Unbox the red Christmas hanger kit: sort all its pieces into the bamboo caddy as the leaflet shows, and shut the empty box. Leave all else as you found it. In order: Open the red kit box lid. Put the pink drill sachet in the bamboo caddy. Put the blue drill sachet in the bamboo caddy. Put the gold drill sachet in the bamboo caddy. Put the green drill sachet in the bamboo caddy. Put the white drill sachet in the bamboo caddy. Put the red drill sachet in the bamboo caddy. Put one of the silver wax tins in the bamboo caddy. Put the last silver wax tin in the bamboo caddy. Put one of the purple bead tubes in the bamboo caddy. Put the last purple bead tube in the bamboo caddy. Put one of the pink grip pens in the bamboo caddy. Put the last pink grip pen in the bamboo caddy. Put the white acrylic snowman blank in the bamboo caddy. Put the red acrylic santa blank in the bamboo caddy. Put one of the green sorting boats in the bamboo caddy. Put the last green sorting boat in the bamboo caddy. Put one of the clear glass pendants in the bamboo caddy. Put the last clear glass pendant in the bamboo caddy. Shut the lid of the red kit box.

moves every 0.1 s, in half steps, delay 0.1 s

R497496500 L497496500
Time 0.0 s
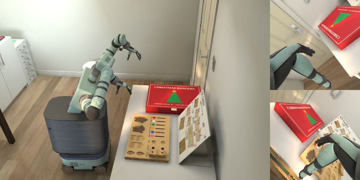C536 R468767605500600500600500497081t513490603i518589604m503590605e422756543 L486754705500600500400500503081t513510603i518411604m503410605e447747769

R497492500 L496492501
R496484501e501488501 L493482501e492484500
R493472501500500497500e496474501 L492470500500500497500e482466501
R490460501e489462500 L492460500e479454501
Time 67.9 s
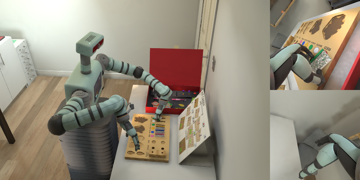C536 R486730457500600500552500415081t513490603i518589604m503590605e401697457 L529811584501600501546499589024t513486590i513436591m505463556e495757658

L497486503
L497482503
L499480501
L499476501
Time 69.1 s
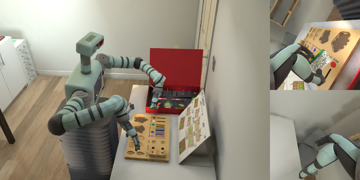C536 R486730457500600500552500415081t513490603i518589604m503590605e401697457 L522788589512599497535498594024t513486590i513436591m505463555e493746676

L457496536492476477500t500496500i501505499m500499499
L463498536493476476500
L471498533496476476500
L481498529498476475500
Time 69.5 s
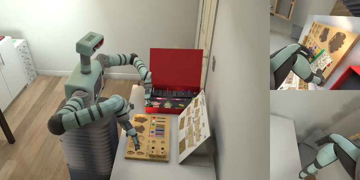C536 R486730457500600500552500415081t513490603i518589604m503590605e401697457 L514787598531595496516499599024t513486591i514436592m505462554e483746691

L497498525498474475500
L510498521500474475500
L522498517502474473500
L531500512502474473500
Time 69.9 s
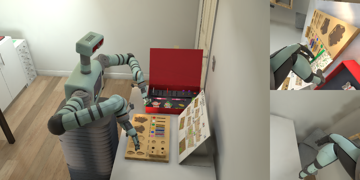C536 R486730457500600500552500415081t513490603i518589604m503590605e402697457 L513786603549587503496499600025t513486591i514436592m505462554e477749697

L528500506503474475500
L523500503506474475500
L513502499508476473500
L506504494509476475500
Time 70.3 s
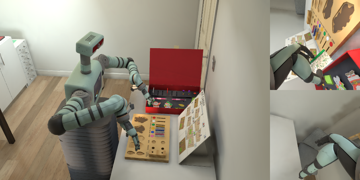C536 R486730457500600500552500415081t513490603i518589604m503590605e402697457 L520787605563576516476499597025t513486591i514436592m505462554e475758693

L492504491509474475500
L480504491512474475500
L466504491513474476500
L455504491513474476500
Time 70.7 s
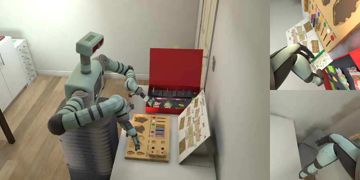C536 R486730457500600500552500415081t513490603i518589604m503590605e402697457 L519787604572561534458499591025t513486591i514436592m505462554e473772683

L448506498513474476500
L443506508515474478500
L442506526516474479500
L441506543517474480500
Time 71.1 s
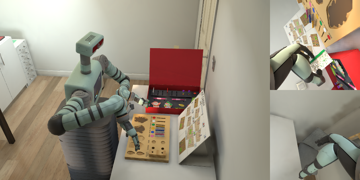C536 R486730457500600500552500415081t513490603i518589604m503590605e402697457 L508788604572544553441500580025t513486591i514436592m505462554e464786670

L442508556517474480500
L445510567519474482500e449516522
L449512577519474485500
L453512587519474485500
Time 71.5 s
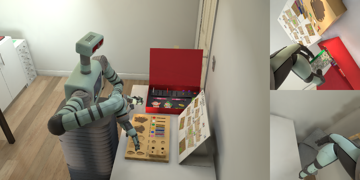C536 R486730457500600500552500415081t513490603i518589604m503590605e402698457 L495790617565526571426500567025t513486591i514436592m505462554e451792672

L457512594520476486500
L462516596521476488500
L469536583517478489500
L475556566514484492500
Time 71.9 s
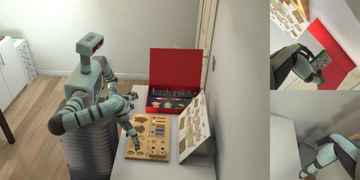C536 R486730457500600500552500415081t513490603i518589604m503590605e402698457 L486792637552508585415500553025t513486591i514436592m505462554e438790684

L485558539507490496500
L495548515501496499500
L499528504
hold
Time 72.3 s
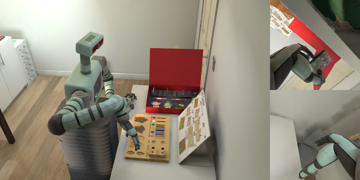C536 R486730457500600500552500415081t513490603i518589604m503590605e402698457 L482804646546500589411501546025t513486591i514436592m505462554e430789688

hold
hold
L499500499494500503500
L499504496490500504500
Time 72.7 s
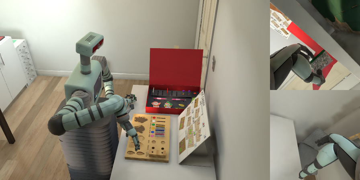C536 R486730457500600500552500415081t513490603i518589604m503590605e402698457 L482805646546500589411501546025t513486591i514436592m505462554e430789688

L499506499491500503500
L499506501496500501500
hold
Lt501497499i500503500
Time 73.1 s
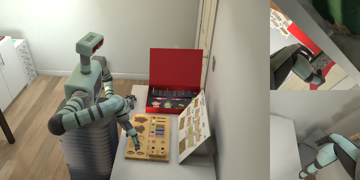C536 R486730457500600500552500415081t513490603i518589604m503590605e402698457 L482807645546506589411501546025t513486591i514436592m505462554e429790688

Lt500499500i500501500
Lt500501500i500499500
Lt499502500
L499498501t499503500i500497500
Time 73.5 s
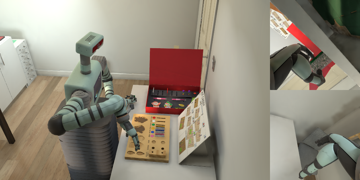C536 R486730457500600500552500415081t513490603i518589604m503590605e402698457 L482807645546506589411501546025t513486591i514436592m505462554e429790688

Lt500505501i500494500m500501504
Li499495500m500500505
Lt500502500m500500505
Lm500500504
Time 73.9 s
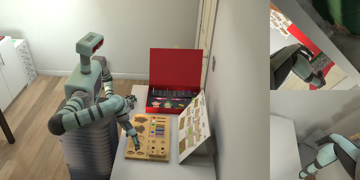C536 R486730457500600500552500415081t513490603i518589604m503590605e402698457 L482807645546506589411501546032t513491592i513431592m505463557e429790688

Lm500501503
hold
Lm500500501
Lm500500501
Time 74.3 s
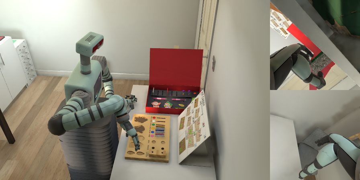C536 R486730457500600500552500415081t513490603i518589604m503590605e402698457 L482807645546506589411501546032t512491591i513430592m505463561e429790688

hold
hold
L499490501
L499480501
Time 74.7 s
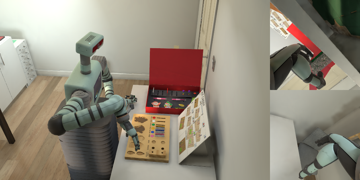C536 R486730457500600500552500415081t513490603i518589604m503590605e402698457 L482807645546506589411501546032t512491591i513430592m505464562e429790688

L499470501
L499462501
L499458501
L499458501
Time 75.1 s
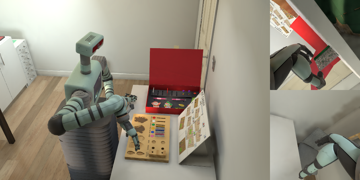C536 R486730457500600500552500415081t513490603i518589604m503590605e402698457 L482801645546506589411501546032t512491591i513430592m505464562e429789688

L499460501
L497464503
L497478503
L499492501
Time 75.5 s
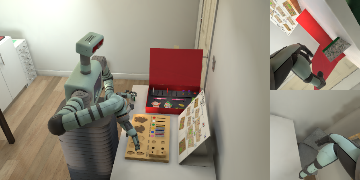C536 R486730457500600500552500415081t513490603i518589604m503590605e402698457 L482794645546506589411501546032t512491591i513430592m505464562e430789689

hold
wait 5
Lt500500501i500499502
Lt501503506i500495508m500499510
Lt502509511i502488512m499489528
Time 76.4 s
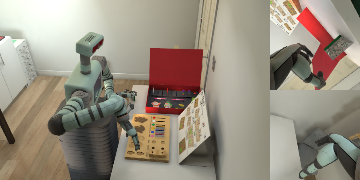C536 R486730457500600500552500415081t513490603i518589604m503590605e402698457 L482792645546506589411501546032t512492592i513430592m505464562e430789689

Lt501515510i503485509m498463539
Lt501514506i505489504m499452531
Lt500510502i504496502m500463514
Lt499504500i502498500m500480501
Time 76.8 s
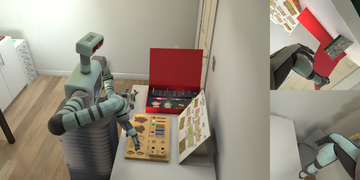C536 R486730457500600500552500415081t513490603i518589604m503590605e402698457 L482792645546506589411501546070t514506603i515413604m503433603e430789689

Lt499502500m500490500
Lm500494500
L509498492496502501500t499494501i500504500m500508500
L523498475491508506500t499488501i500509500m500511500e531506486
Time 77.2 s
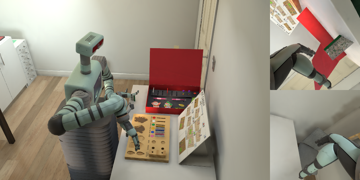C536 R486730457500600500552500415081t513490603i518589604m503590605e402698457 L482792645546506589411501546081t513510603i517414605m504412605e430789689

L542496457486514508500t500487501i500508500m500511500e550506477
L559494440481518512500t500489501i500506499m500511500e561506468
L570494435479522515500t500494499i500507499m500512500
L573494440477522517500t500496498i500509499m500512499
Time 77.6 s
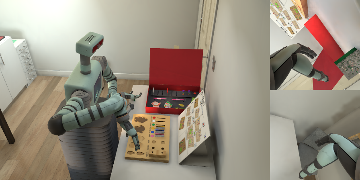C536 R486730457500600500552500415081t513490603i518589604m503590605e402698457 L491792636553518583415501553059t513496606i517425606m504425606e440790683

L573494469477524517500t500493499i500510500m500512500
L571494512477524517500t500490500i501512500m500512500e556438560
L567494552478524518500t500489500i501512500m500512500
L564496580480522519500t500489500i500511500m500506500
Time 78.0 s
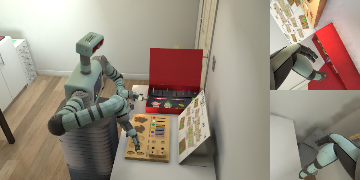C536 R486730457500600500552500415081t513490603i518589604m503590605e402698457 L508792628562538569426500567038t513489605i518436606m504440605e453784686

L556494590480522519500t500489500i500506500m500504500
L545494587483522520500t500499500i500502500
L526494578484522521500t500496499i500505499m500503499
L500494566483522522500t500496500i500502500m500501500
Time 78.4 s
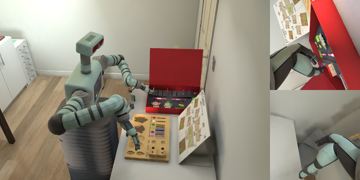C536 R486729458500600500552500415081t513490603i518589604m503590605e402698457 L521793646565556551438500578019t513478605i518446606m504447605e455753710

L476494553483524525500t500497499i500502499
L464494543484524527500t500494499i500504499m500502500
L457496533487524527500t499500500i500499500m499500500
L454498519487524527500t500497500i500501500m500501500
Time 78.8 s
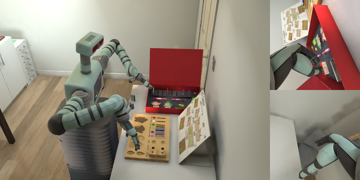C536 R486730457500600500552500415081t513490603i518589604m503590605e402698457 L519792657562571535451500587014t513475604i518449605m504448605e446723718

L455498505488524528500t500500501i500497501m500498500
L453500492491524531500
L458498485491520528500m500499500
L464496482491518522500
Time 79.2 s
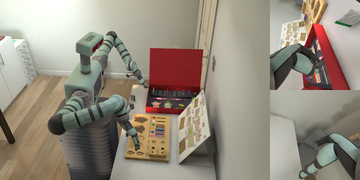C536 R486730457500600500552500415081t513490603i518589604m503590605e402698457 L509793660550585518467499595012t513473604i518449605m503448605e443708717

L466498480494518520500
L464500477497518523500
L455500471495522527500
L452498468495524530500
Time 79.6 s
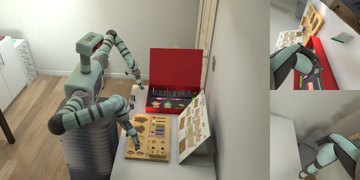C536 R486730457500600500552500415081t513490603i518589604m503590605e402698457 L501793655536593508480499598013t513473605i518448606m503448605e444706716

L454496467497524531500
L458498471497524531500
L466498477499524531500
L475498483502524531500
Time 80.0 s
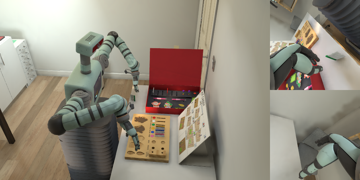C536 R486730457500600500552500415081t513490603i518589604m503590605e402698457 L490793648513599500501500600013t513473605i518448606m503448605e446709716

L482498487504522530500
L489498491505522528500
L493500493505524528500
L496500496508524528500
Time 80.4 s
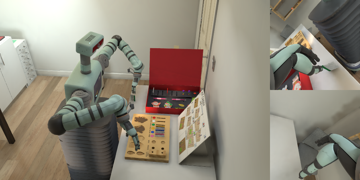C536 R486730457500600500552500415081t513490603i518589604m503590605e402698457 L485793645492600502516500599013t513473605i518448606m503448605e454718715

L497500497508522528500
L499500496509522527500
L500500497512524527500
L503500497512522524500
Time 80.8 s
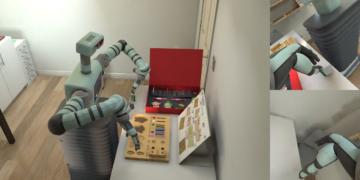C536 R486730457500600500552500415081t513490603i518589604m503590605e402698457 L484793644469594512536500593013t513473605i518448606m503448605e464727711

L503500497510520521500
L499498499507514516500
hold
hold
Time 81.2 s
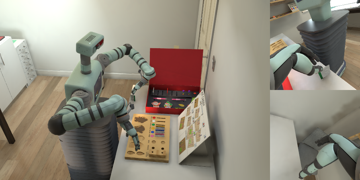C536 R486730457500600500552500415081t513490603i518589604m503590605e402698457 L485794644458588523548500587013t513473605i518448606m503448605e474732704

hold
hold
L500518500500496500500
L500540500500490500500
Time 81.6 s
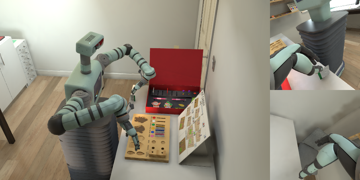C536 R486729457500600500552500415081t513490603i518589604m503590605e402698457 L484793644457587524549500587013t513473605i518448606m503448605e474732704

L499546501e501522496
L499540501
L499522501
hold
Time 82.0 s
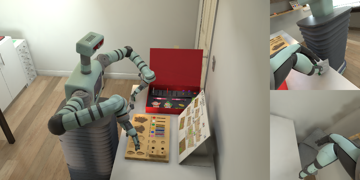C536 R486730457500600500552500415081t513490603i518589604m503590605e402698457 L485803644455587523546500589013t513473605i518448606m503448605e474736703

L497498500
Lt500496500i500504500m500503500
Lt500494500i500506500m500505500
Lt500494500i500506500m500505500
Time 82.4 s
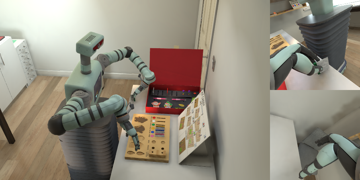C536 R486729457500600500552500415081t513490603i518589604m503590605e402698457 L485804644456587523545500589012t513473605i518448606m503448605e474737703

Lt500494500i500506500m500505500
Lt500495500i500506500m500505500
Lt500497499i500503499m500501499
Lt501493497i499505497m500501498
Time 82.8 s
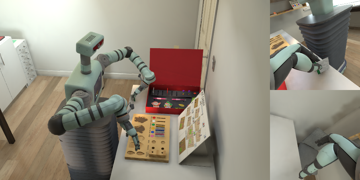C536 R486730457500600500552500415081t513490603i518589604m503590605e402698457 L485804644456587522545500589001t513468606i518454607m503454606e474737703

Lt501489495i499505497m500502498
Li499503498
L499494501t502489496i500502498
L499474501i500502498
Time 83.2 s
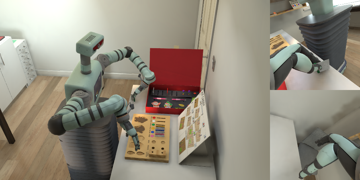C536 R486730457500600500552500415081t513490603i518589604m503590605e402698457 L485804644456587523546500589000t512468605i517457606m503454605e474737703

L499450501
L499432499497502494500
L497428494493506487500
L497448491488510481500
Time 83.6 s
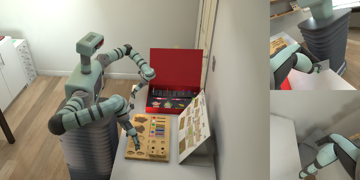C536 R486730457500600500552500415081t513490603i518589604m503590605e402698457 L485794644458588522546500589000t512468605i518457606m503454605e473731705

L499472490485514476500
L499486490482514473500
L500492492482514473500
L500494492481516474500
